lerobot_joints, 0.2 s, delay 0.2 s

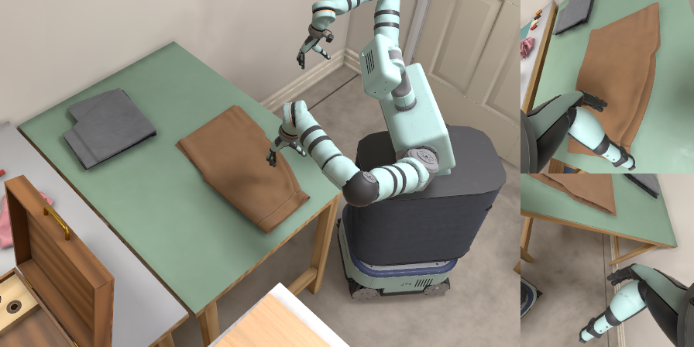R joints 74 134 -30 132 -84 93 -168, 377 -333 112, -43 4 -90, 90 -10 -43, 81, tips 13 -10 103, 18 89 104, 3 90 105. L joints 137 68 -87 105 140 -104 93, 526 124 116, -43 5 -90, -89 10 43, 81, tips 12 11 103, 18 -89 104, 4 -89 105. Torso joints 58. Base. Camera 711 1201 1392, -6 -62 -78, -100 8 1
{"right_j1.pos": 74.0, "right_j2.pos": 134.1, "right_j3.pos": -30.4, "right_j4.pos": 132.0, "right_j5.pos": -83.8, "right_j6.pos": 93.2, "right_j7.pos": -168.2, "right_grip.pos": 100, "right_thumb_x.pos": 12.6, "right_thumb_y.pos": -10.2, "right_thumb_z.pos": 103.3, "right_index_x.pos": 17.9, "right_index_y.pos": 88.9, "right_index_z.pos": 104.3, "right_middle_x.pos": 3.3, "right_middle_y.pos": 89.5, "right_middle_z.pos": 105.4, "left_j1.pos": 137.0, "left_j2.pos": 67.5, "left_j3.pos": -86.7, "left_j4.pos": 105.5, "left_j5.pos": 140.4, "left_j6.pos": -104.4, "left_j7.pos": 92.9, "left_grip.pos": 100, "left_thumb_x.pos": 12.3, "left_thumb_y.pos": 10.7, "left_thumb_z.pos": 102.9, "left_index_x.pos": 18.1, "left_index_y.pos": -89.1, "left_index_z.pos": 104.2, "left_middle_x.pos": 3.8, "left_middle_y.pos": -89.3, "left_middle_z.pos": 105.0, "t1.pos": 58.0, "forward.pos": 0.0, "left.pos": 0.0, "turn_left.pos": 0.0}

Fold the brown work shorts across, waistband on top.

{"right_j1.pos": 74.0, "right_j2.pos": 134.2, "right_j3.pos": -30.6, "right_j4.pos": 132.0, "right_j5.pos": -83.8, "right_j6.pos": 93.2, "right_j7.pos": -168.3, "right_grip.pos": 100, "right_thumb_x.pos": 12.6, "right_thumb_y.pos": -9.9, "right_thumb_z.pos": 103.7, "right_index_x.pos": 17.9, "right_index_y.pos": 88.3, "right_index_z.pos": 104.5, "right_middle_x.pos": 3.2, "right_middle_y.pos": 89.0, "right_middle_z.pos": 105.4, "left_j1.pos": 137.1, "left_j2.pos": 67.5, "left_j3.pos": -86.7, "left_j4.pos": 105.5, "left_j5.pos": 140.4, "left_j6.pos": -104.4, "left_j7.pos": 93.0, "left_grip.pos": 100, "left_thumb_x.pos": 12.3, "left_thumb_y.pos": 10.8, "left_thumb_z.pos": 102.9, "left_index_x.pos": 18.0, "left_index_y.pos": -89.6, "left_index_z.pos": 104.0, "left_middle_x.pos": 3.9, "left_middle_y.pos": -89.3, "left_middle_z.pos": 105.0, "t1.pos": 58.0, "forward.pos": -0.3, "left.pos": 14.9, "turn_left.pos": -2.0}
